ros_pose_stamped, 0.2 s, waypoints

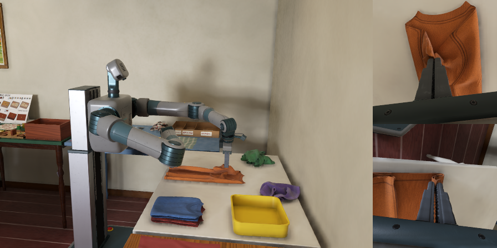R 381 47 825, 0 49 -87, 0 87 49, 4. L 700 12 858, 0 29 -96, 0 -96 -29, 2. Base. Camera 688 -1675 1472, -13 97 -22, 99 13 2
right_pose: {position: {x: 0.3806, y: 0.0466, z: 0.8247}, orientation: {x: 0.000, y: 0.967, z: 0.253, w: 0.001}}
right_gripper: {position: 0.0041}
left_pose: {position: {x: 0.7002, y: 0.0123, z: 0.8585}, orientation: {x: -0.989, y: 0.000, z: -0.001, w: 0.146}}
left_gripper: {position: 0.0017}
base: {forward: 0.0000, left: 0.0000, turn_left: 0.000}

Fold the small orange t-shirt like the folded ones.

right_pose: {position: {x: 0.3805, y: 0.0419, z: 0.8176}, orientation: {x: 0.000, y: 0.960, z: 0.280, w: 0.002}}
right_gripper: {position: 0.0000}
left_pose: {position: {x: 0.7010, y: 0.0017, z: 0.8393}, orientation: {x: -0.987, y: 0.000, z: -0.001, w: 0.160}}
left_gripper: {position: 0.0000}
base: {forward: 0.0000, left: 0.0001, turn_left: 0.000}
